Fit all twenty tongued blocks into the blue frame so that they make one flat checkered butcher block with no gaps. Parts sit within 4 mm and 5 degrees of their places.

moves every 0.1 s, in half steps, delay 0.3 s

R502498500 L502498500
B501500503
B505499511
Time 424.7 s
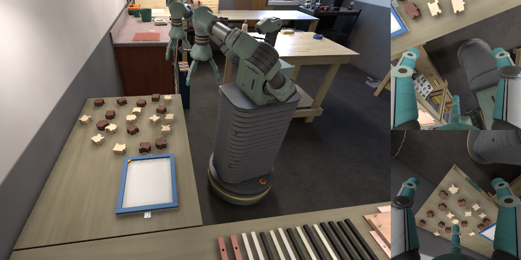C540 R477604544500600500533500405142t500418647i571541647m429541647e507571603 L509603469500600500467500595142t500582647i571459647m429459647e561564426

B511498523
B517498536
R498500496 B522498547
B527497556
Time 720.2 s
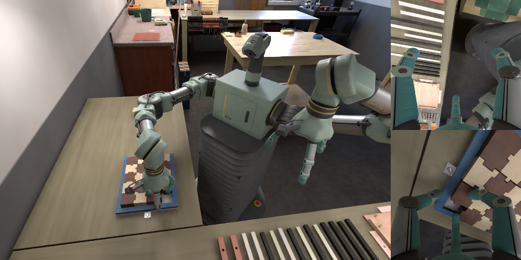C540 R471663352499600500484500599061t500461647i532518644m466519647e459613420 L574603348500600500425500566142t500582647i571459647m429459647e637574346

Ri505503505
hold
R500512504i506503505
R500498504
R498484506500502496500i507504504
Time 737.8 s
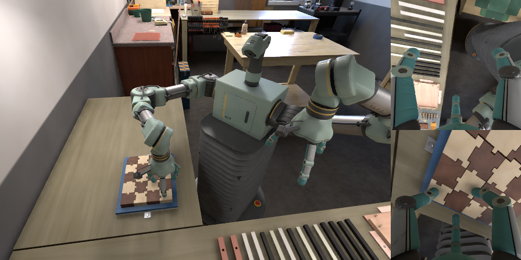C540 R475661364499600500485500599080t500450647i542523649m460523647e450610430 L574604347500600500425500566142t500582647i571459647m429459647e637574346

R487428607
R483444635t500496500
R479464655t500498500e440496620
R479480665
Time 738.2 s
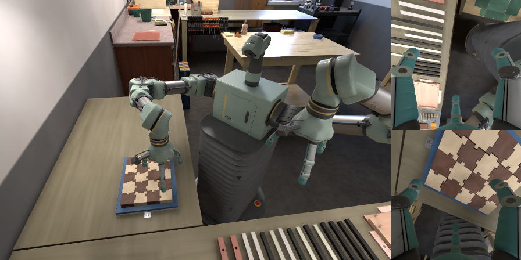C540 R474648371500600500485500599142t500421646i570540646m432539647e448601436 L574603348500600500425500566142t500582647i571459647m429459647e637574346

R481492669
R480498671
R481498663
R482498651
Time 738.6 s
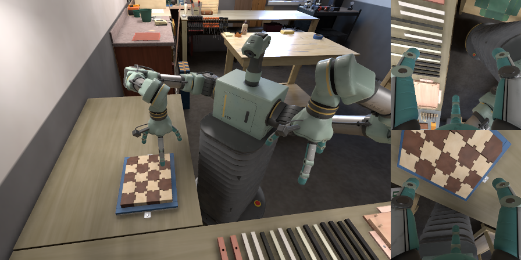C540 R471641395500600499485501599142t500417646i571541646m429541646e438599456 L574603348500600500425500566142t500582647i571459647m429459647e637574346

R485500627
R489500599
R493498568
R497498540
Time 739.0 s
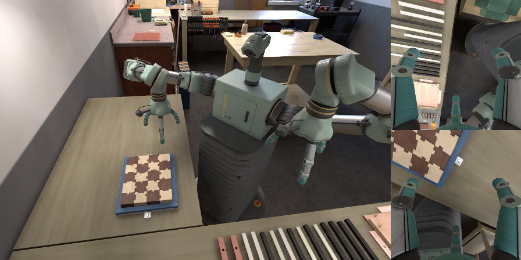C540 R468641420500600499485501599142t500418647i571541646m429541646e432601481 L574603348500600500425500566142t500582647i571459647m429459647e637574346

R499498520
hold
hold
hold
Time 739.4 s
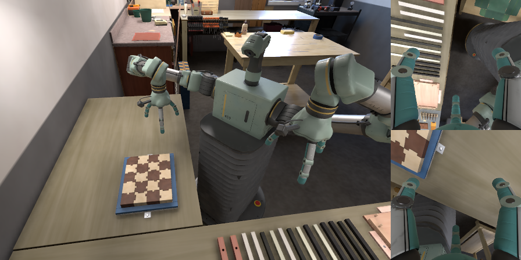C540 R465641436500600500486500599142t500418647i571541646m429541646e432602494 L574603348500600500425500566142t500582647i571459647m429459647e637574346

hold
hold
R502498500
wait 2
R502498500
hold
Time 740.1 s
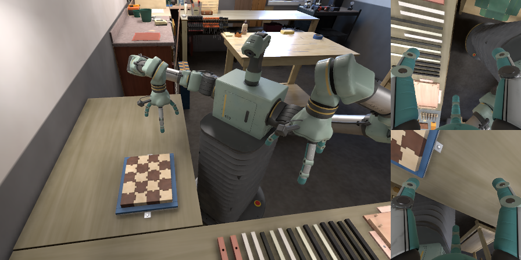C540 R465641437500600500485500599142t500418647i571541646m429541646e432603495 L574603348500600500425500566142t500582647i571459647m429459647e637574346

hold
hold
hold
hold
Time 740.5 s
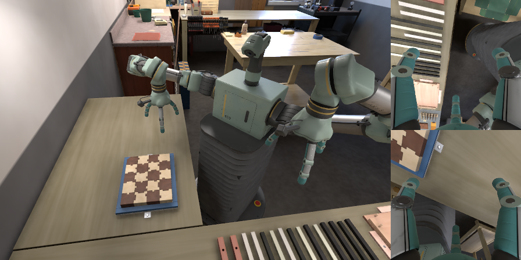C540 R465641437500600500485500599142t500418647i571541646m429541646e432602495 L574603348500600500425500566142t500582647i571459647m429459647e637574346

hold
hold
R502498502
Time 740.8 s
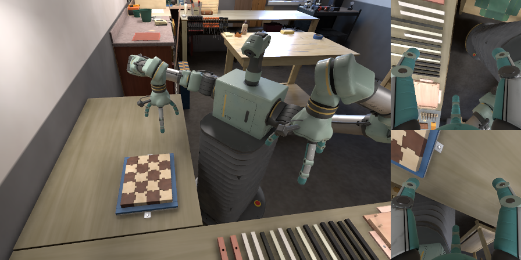C540 R465641437500600500485500599142t500418647i571541646m429541646e432602495 L574603348500600500425500566142t500582647i571459647m429459647e637574346

done
